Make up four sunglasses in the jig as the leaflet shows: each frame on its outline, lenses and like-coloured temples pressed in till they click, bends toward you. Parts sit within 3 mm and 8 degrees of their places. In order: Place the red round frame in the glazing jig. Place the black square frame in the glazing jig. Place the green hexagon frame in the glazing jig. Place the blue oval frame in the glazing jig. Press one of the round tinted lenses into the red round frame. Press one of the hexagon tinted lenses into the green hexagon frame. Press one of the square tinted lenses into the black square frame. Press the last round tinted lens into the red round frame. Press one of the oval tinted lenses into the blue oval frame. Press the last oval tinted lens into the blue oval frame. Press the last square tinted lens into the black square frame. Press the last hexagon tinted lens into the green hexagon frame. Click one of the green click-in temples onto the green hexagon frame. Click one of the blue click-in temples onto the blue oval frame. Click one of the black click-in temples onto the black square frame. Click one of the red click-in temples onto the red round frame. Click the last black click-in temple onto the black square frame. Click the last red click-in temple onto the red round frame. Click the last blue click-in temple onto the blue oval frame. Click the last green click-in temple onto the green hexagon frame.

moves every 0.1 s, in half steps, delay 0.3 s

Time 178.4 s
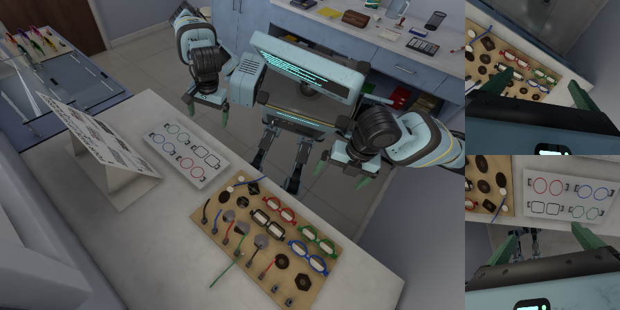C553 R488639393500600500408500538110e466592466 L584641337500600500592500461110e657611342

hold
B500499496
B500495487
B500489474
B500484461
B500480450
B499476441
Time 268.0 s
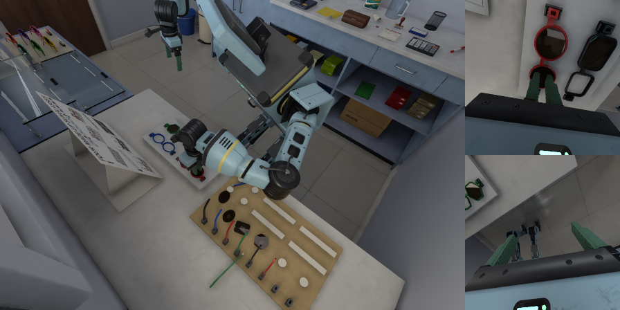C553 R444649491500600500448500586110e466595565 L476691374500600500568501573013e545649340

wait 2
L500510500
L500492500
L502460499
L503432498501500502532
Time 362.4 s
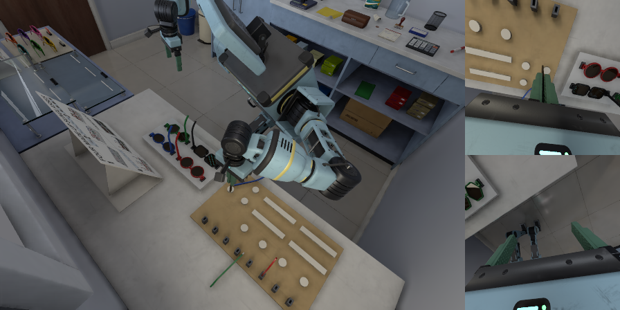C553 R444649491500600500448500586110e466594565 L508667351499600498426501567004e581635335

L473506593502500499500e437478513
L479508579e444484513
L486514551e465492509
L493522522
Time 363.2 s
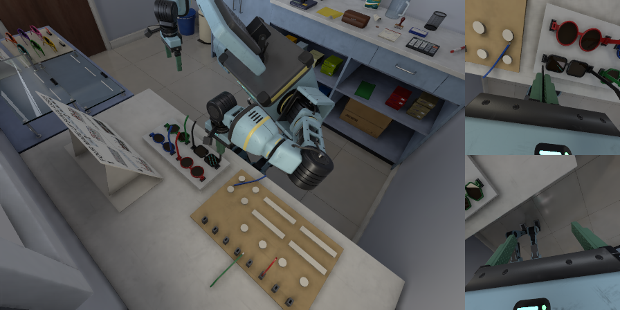C553 R444649491500600500448500586110e466594565 L499671383500600500426500567004e560628338

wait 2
L491500494502500499500
L483502489503500498500
L484506491
L488506493
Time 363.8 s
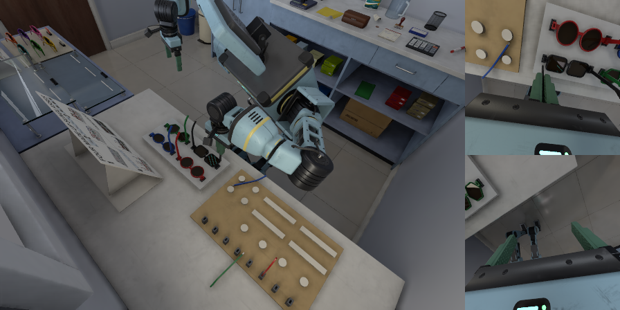C553 R444649491500600500448500586110e466594565 L499671383500600500426500567004e560628338

L495508496
L499510498
L500514500
L500518500
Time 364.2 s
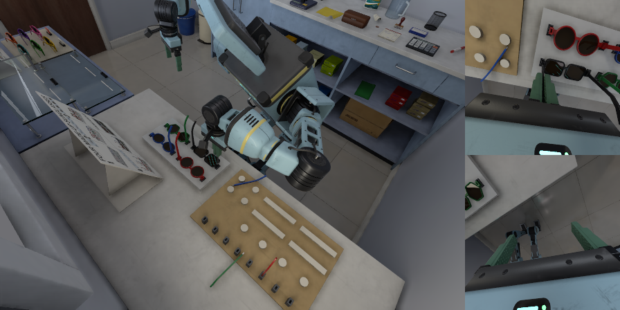C553 R444649491500600500448500586110e466594565 L496672382501600501426500567004e559629338

L501522502
L500518500
L500524500
L500528500
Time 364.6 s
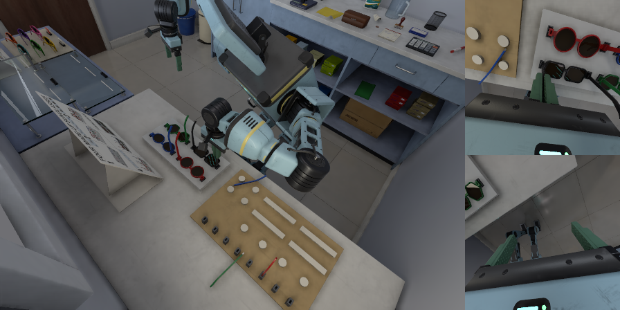C553 R444649491500600500448500586110e466594565 L495675381501600501426500567004e559630338

hold
hold
L500520500
L500514500
L500508500
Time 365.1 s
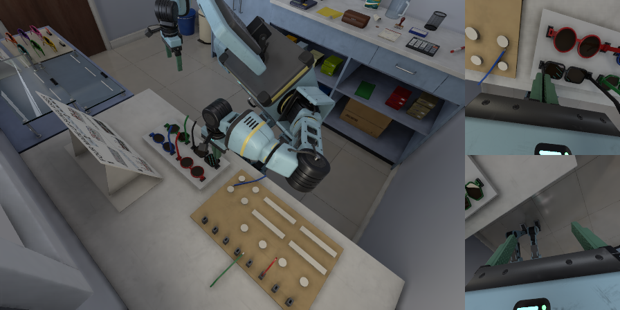C553 R444649491500600500448500586110e466594565 L495675381500600501426500567004e559631338

L500504500502500499520
L500502500
L500500500500500500500
hold
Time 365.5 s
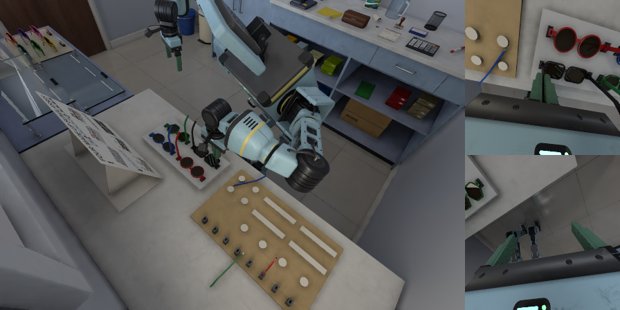C553 R444649491500600500448500586110e466594565 L495675381501600501426500567005e559631338

L501498497500500500514
L495500482
L492500462
L504500435
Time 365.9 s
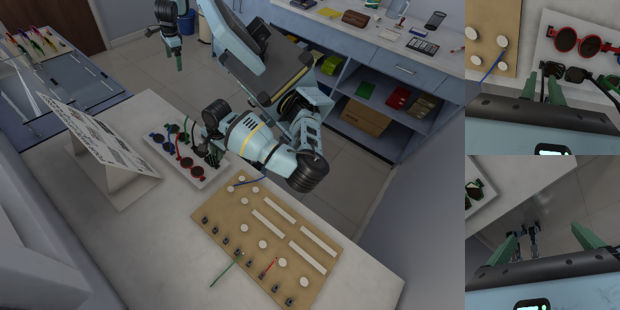C553 R444649491500600500448500586110e466594565 L495675381501600501426500567031e559631338

L523500412498500501500e557508488
L542498405
L553498407
L557500409
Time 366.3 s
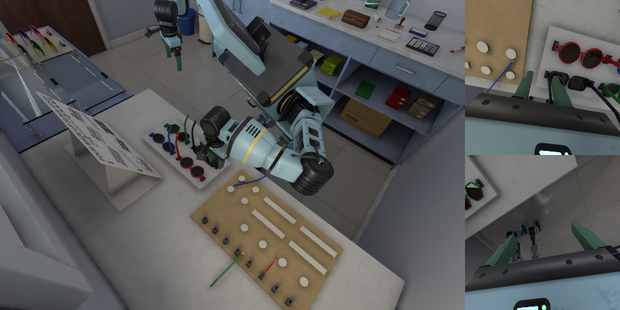C553 R444649491500600500448500586110e466594565 L496675370501600501426500567038e562633337

L556498407498502501500
L558498406
L559498408
L557498409
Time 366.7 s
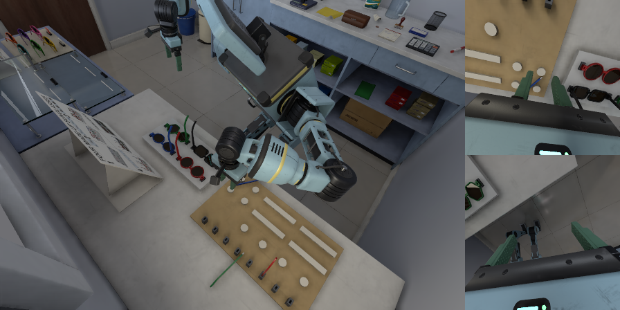C553 R444649491500600500448500586110e466594565 L507675349500600501426500567038e579636334

L557500409498500501500e550506510
L557500409e547506509
L557498409
L556500407
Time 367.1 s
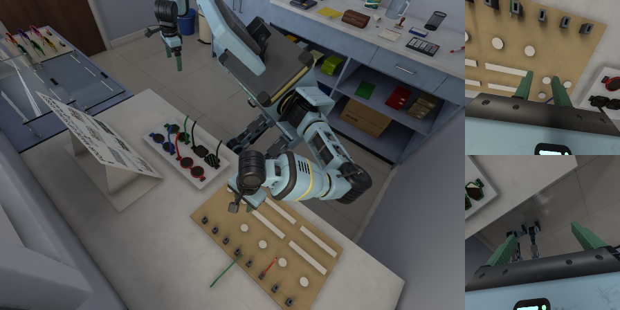C553 R444649491500600500448500586110e466594565 L518674331500600500427499568038e593641335

L554498408497500499500
L551498415
L546498426498498501500
L534498446
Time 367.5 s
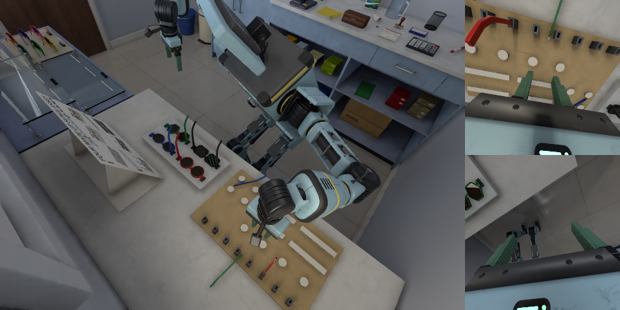C553 R444649491500600500448500586110e466594565 L533674308499600500427499568038e601643337

L519500468
L506500484
L501500494
hold
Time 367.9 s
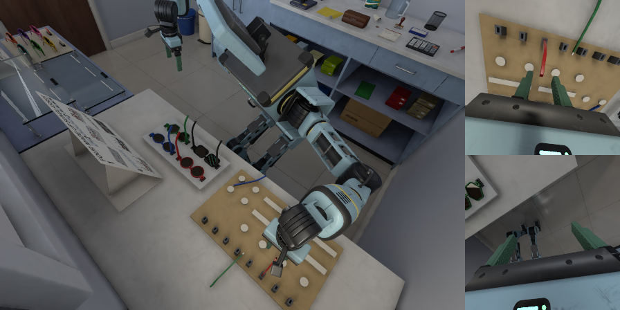C553 R444649491500600500448500586110e466594565 L542674294498600499426499567038e602643337

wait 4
L498500501
hold
hold
hold
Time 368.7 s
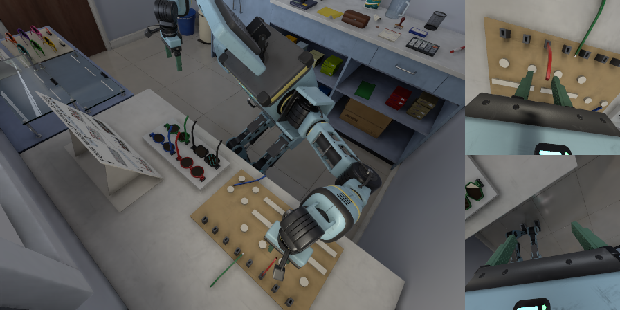C553 R444649491500600500448500586110e466594565 L542674293499600499426500567038e602643337

L491504489498500501486
L481508479497500502500
L475512473497500502500
L474514472497500502500
L477512472497500502500
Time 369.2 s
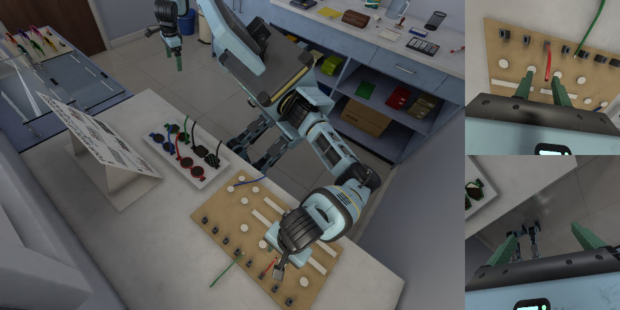C553 R444649491500600500448500586110e466594565 L541674292498600498426500567035e601643337

L481510479
L484508484
L488508486
L492504491e491494501
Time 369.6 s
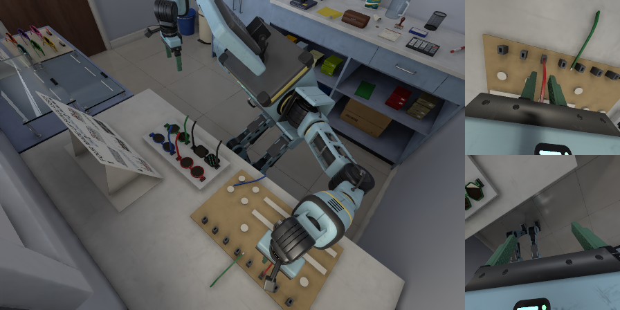C553 R444649491500600500448500586110e466594565 L536677287497600497426500568024e595643335

Le498492501
hold
L500500500500500500476
hold
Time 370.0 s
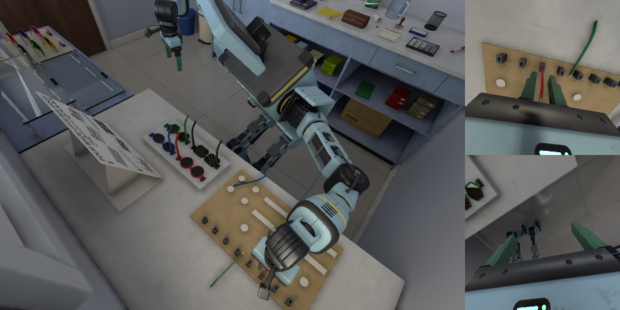C553 R444649491500600500448500586110e466594565 L533679283497600496426500568024e591642335

hold
hold
hold
hold
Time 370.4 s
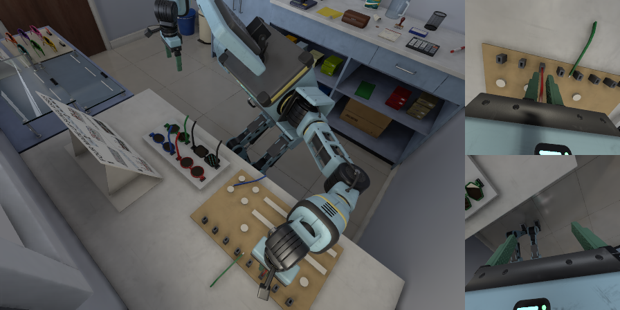C553 R444649491500600500448500586110e466594565 L533678283496600496426500567008e591641335

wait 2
L501480502
L501460504
L498444511
L491440526
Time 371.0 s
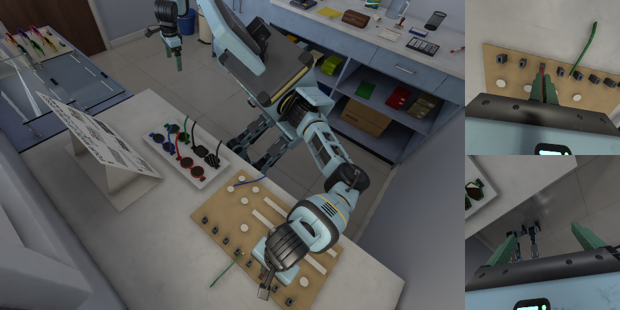C553 R444649491500600500448500586110e466594565 L533678283497600496426500567004e591641335

L472458552
L459486576501500497500
L451500588
L446502596503500498500
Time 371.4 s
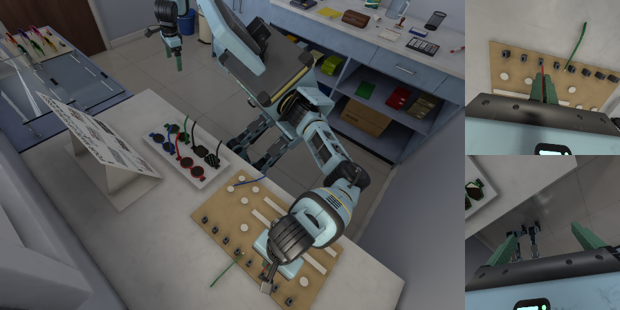C553 R444649491500600500448500586110e466594565 L532668286496600496426500567004e590638335

L445504597e488490501
L445504597
L445502597503500501500
L445502597
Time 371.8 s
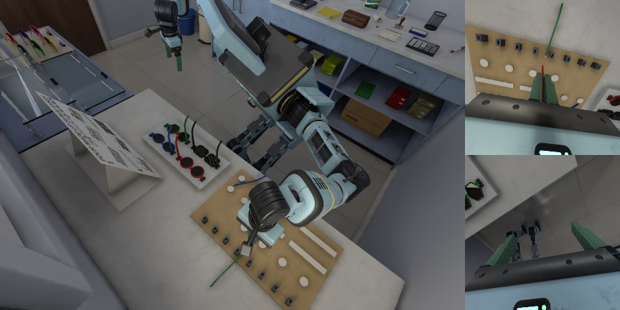C553 R444649491500600500448500586110e466594565 L522666304498600496426501568004e590638335

L445502597503500498500
L445502597
L446504596e447480504
L446502596
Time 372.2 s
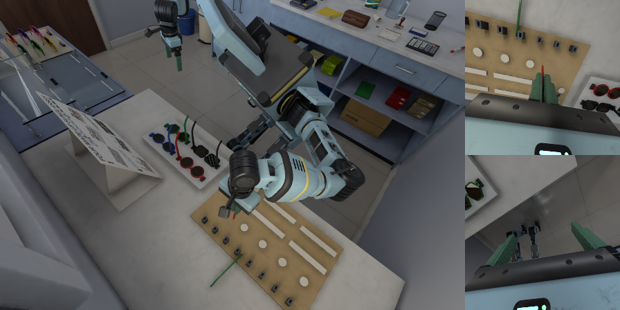C553 R444649491500600500448500586110e466594565 L510666326498600497426501568004e584636335

L446500596503500501500
L445504594
L450506587502500499500
L460506573e443486516
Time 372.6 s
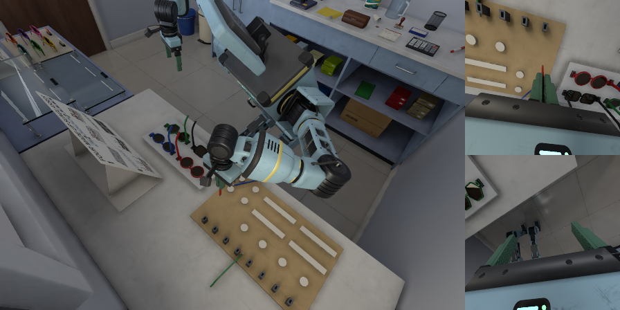C553 R444649491500600500448500586110e466594565 L498667347499600498426501568004e572632335

L475514546502500499500e466492511
L489522519
L496516505
hold
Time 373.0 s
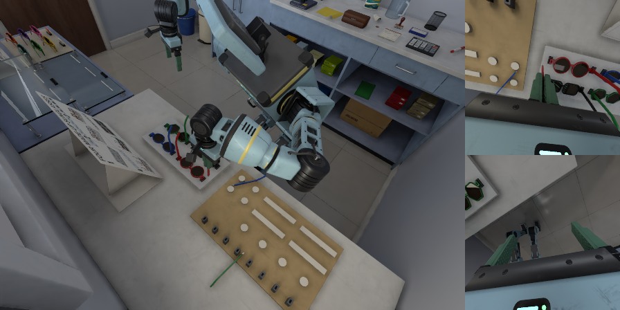C553 R444649491500600500448500586110e466594565 L487668366500600499426501567004e558629339

hold
hold
hold
hold
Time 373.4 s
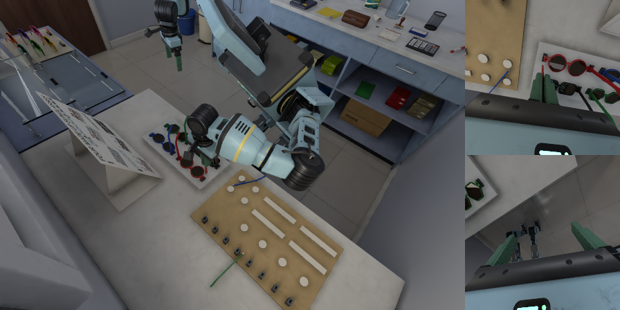C553 R444649490500600500448500586110e466594565 L486671369500600500426500567004e555630339

L491502494
L482504488503500501500
L482508488
L486508490
L494508494
L497510499
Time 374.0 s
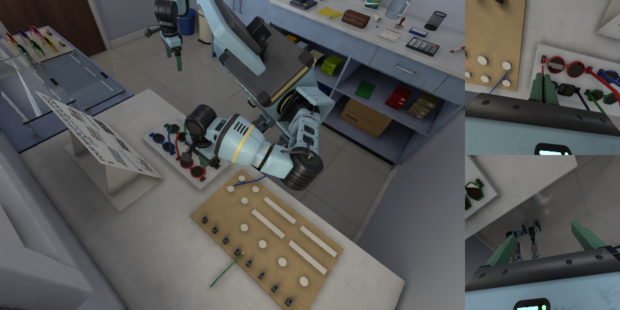C553 R444649491500600500448500586110e466594565 L484671368500600501426500567004e554630339

L500514500
L500518500
L500518500
L500520500
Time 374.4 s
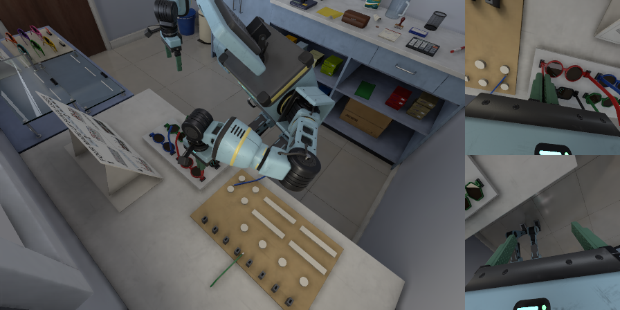C553 R444649491500600500448500586110e466594565 L482673366500600501426499567004e553631339

L500524500
L500528500
hold
hold
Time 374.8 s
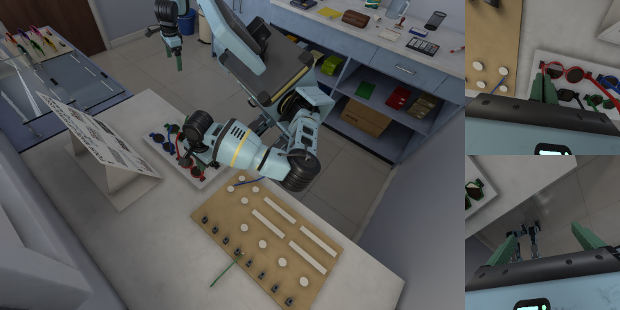C553 R444649491500600500448500586110e466594565 L482675366499600500426499567004e554632339

L500522500
L500514500
L503508501
L503504501501500497520
L503502501
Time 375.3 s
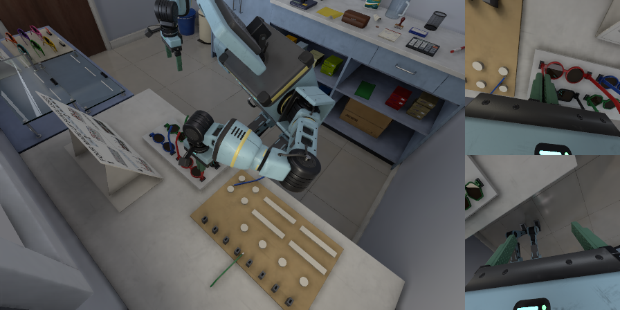C553 R444649491500600500448500586110e466594565 L482675366499600500426499567004e554632339

L500500500500500500500
hold
L501496502500502500540
L509484503500506500500
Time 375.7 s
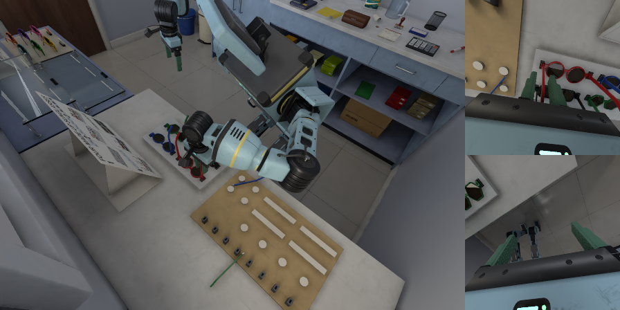C553 R444649491500600500448500586110e466594565 L482675366500600501426500567024e553633339

L519470507500510500500
L535448513500516500500
L547430517500522500500e529470500
L545438513500522500500e529474500
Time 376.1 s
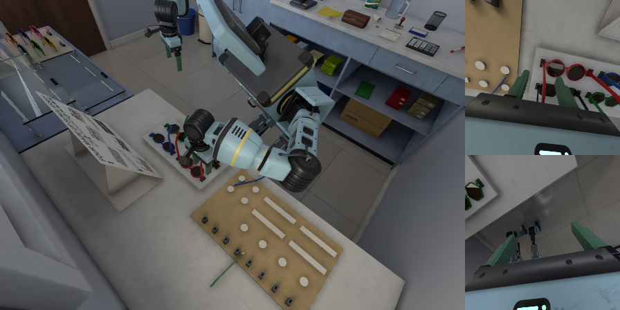C553 R444649491500600500448500586110e466594565 L483673367500600500428500570059e554632339

L542462505500518500500e528486498
L545502492502516499500
L552538480500518500500
L558566475499524498500
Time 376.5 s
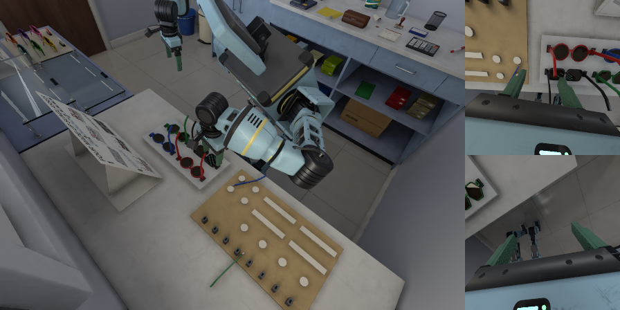C553 R444649491500600500448500586110e466594565 L492661370499600500438499579064e560627339

L560576474499530498500
L555574478500532500500
L550564481500528500500
L536546486500520500500
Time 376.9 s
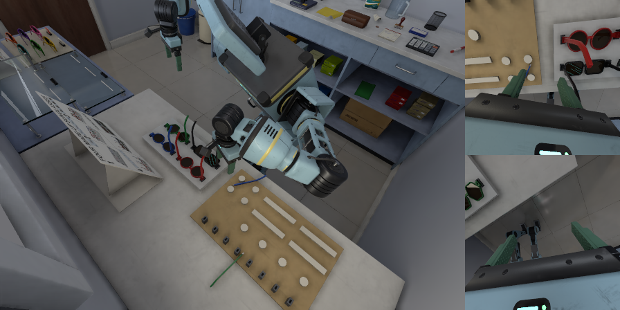C553 R444649491500600500448500586110e466594565 L505670366500600500454500589064e571632336

L521528491500512500500
L509514496500506500500
hold
hold
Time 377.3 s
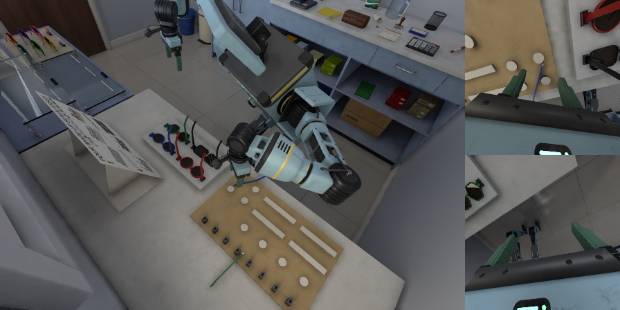C553 R444649491500600500448500586110e466594565 L514681362500600500470500595064e584641334

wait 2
L498518501500500500460
L499538503502500499460e501506497
L501546502501500497461e502508499
L501542502e502510499
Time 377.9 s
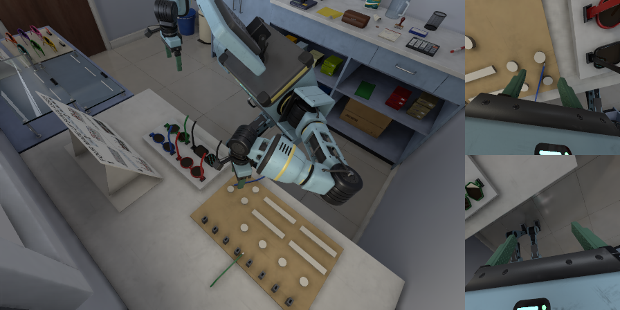C553 R444649491500600500448500586110e466594565 L515683362499600500473500596064e586642334

L499536503
L500526500
L500514500
hold
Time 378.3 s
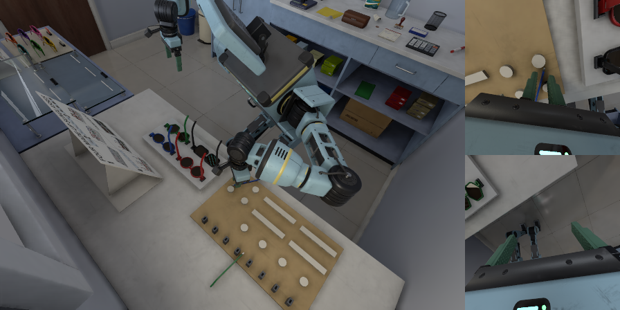C553 R444649491500600500448500586110e466594565 L515692362501600500473500596018e586644334

hold
L500500500500500500482
hold
hold
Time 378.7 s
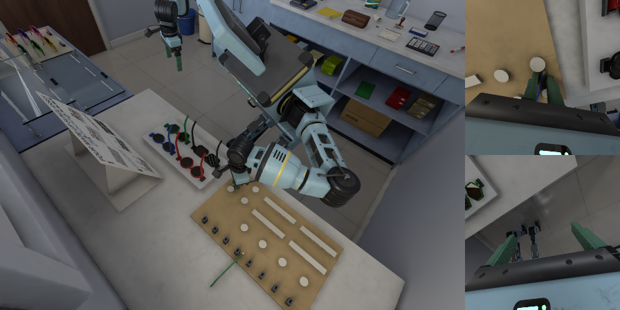C553 R444649491500600500448500586110e466594565 L515695362501600500473500596018e586645334

hold
hold
hold
hold
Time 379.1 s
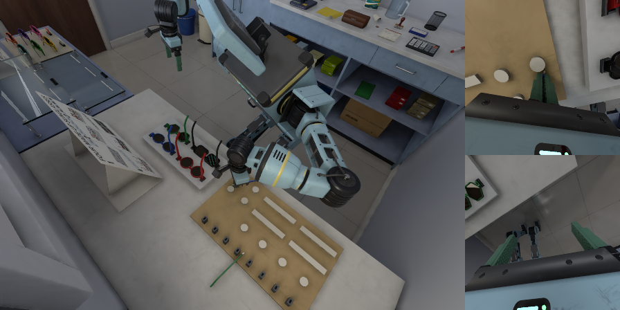C553 R444649491500600500448500586110e466594565 L515696362501600500473500596003e586645334

R499500503
R496498508498504501500
R492496513497506499500
R491494518496508501500
R491494523496510501500e512508525
R489496527496512501500e513510527
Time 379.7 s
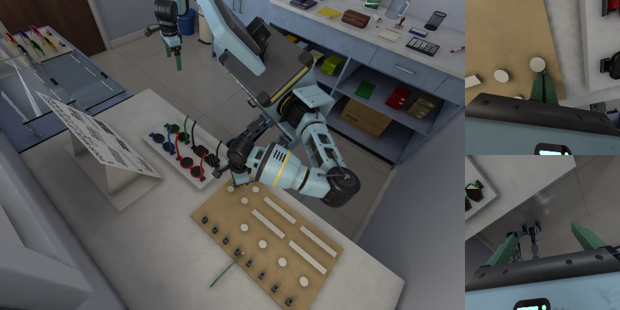C553 R444649491500600499449500586110e466595566 L515696362501600500473500596003e586645334

R487496531493514500500e513518534
R486496536492516498500e516522538
R485496539492518498500e515526540
R486498541490518499500e516532542
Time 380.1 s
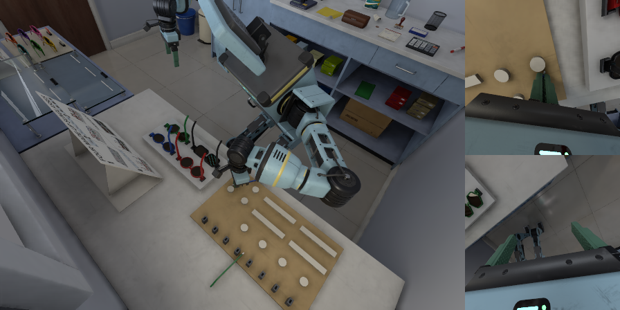C553 R441648496499600496456503590110e468597571 L515695362501600500473500596003e586645334

R486502541489518498500e515536543
R488506539488518496500e513542542
R490510538487518494500e512548543
R491514537486516493500e510554539
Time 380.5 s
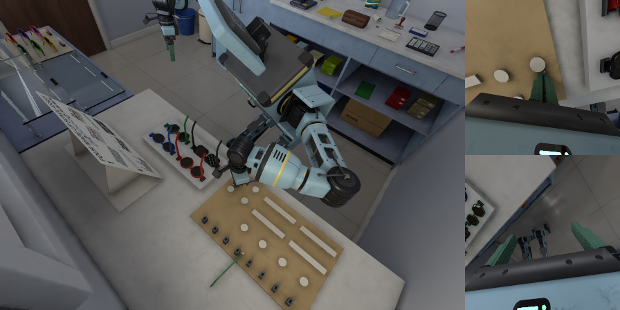C553 R438647506499599487470512595110e472603580 L515696362501600500473500596003e586645334

R492518532484514491500e505558535
R492522524484514491500e501562531
R495524518486512490500e495566525
R497528509485510488500e488572518
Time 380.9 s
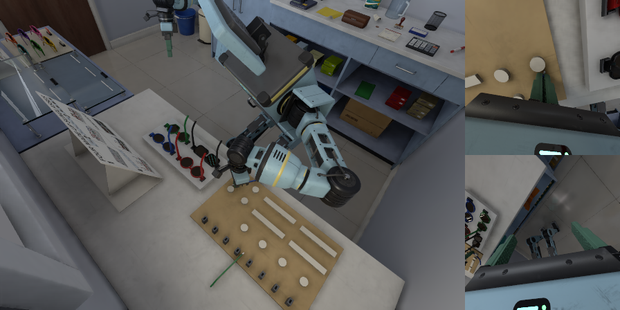C553 R435650514502597476483524596110e474614589 L515696362501600500473500596003e586645334

R497530499485506488500
R498530489485502488500e477568501
R501530480487500487500e473566496
R504528471489498488500e463566488
